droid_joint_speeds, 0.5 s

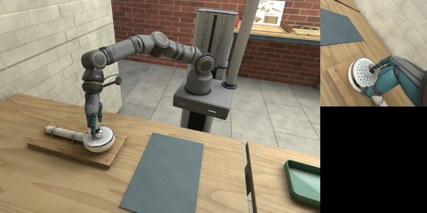R joints 56 64 65 50 -32 59 -40, 614 -225 87, 0 0 -100, 93 36 0, 38, tips 13 8 105, 12 81 105, 6 37 62. Torso joints 494. Base. Camera 972 146 518, -75 -30 -59, -39 92 3

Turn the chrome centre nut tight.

[0.17, -0.10, 0.03, 0.27, 0.03, -0.09, 0.03, 0.64, 0.000, 0.000, 0.000, 0.003, -0.018, -0.001, 0.000, 0.000, 0.000, 0.000, 0.000, 0.000, 0.000]
